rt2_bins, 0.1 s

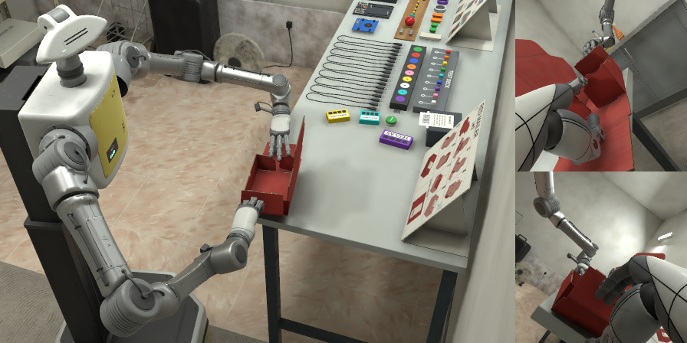R 494 -28 897, 11 65 -76, 12 75 66, 55, tips 13 15 134, 25 87 136, 7 87 136, -11 87 132. L 532 361 811, 7 -43 -90, -7 90 -44, 73, tips 25 -75 104, 34 -161 96, 7 -168 107, -25 -165 92. Base. Camera 742 -1289 2240, -13 73 -67, 99 13 -4

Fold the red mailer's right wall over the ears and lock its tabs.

0 128 128 128 129 128 128 119 128 128 128 128 128 128 128 128 128 128 128 128 128 128 128 128 128 128 59 128 128 128 128 128 128 128 128 128 128 128 128 128 128 128
